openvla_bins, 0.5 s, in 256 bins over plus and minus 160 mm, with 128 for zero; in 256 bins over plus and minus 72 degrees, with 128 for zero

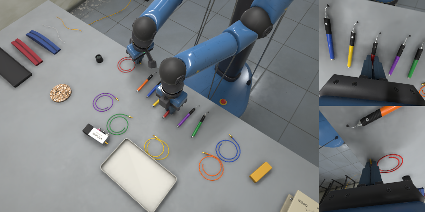R -90 -196 907, -19 22 96, -77 58 -29, 5. L 42 9 796, 3 47 88, 77 56 -32, 9. Camera 1518, -3 -48 -88

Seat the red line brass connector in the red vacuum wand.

126 110 91 120 124 129 0 123 106 92 129 119 123 1
